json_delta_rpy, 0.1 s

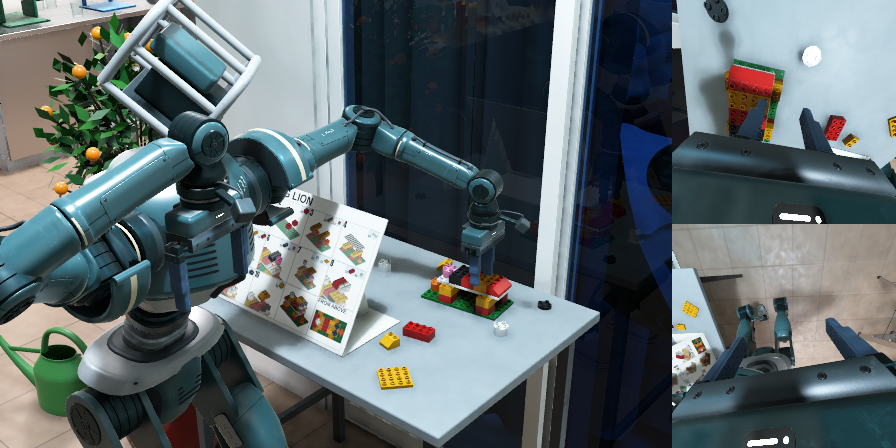R 279 -198 436, 0 0 -100, 1 -100 0, 110. L 333 593 109, 0 0 -100, -7 -100 0, 47. Base. Camera 1009 -970 988, -51 76 -41, 83 55 -3

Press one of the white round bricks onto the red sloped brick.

{"left": {"position": {"x": 16.4, "y": -9.8, "z": -6.5}, "rotation": {"roll": 0.1, "pitch": -0.1, "yaw": -0.1}}}
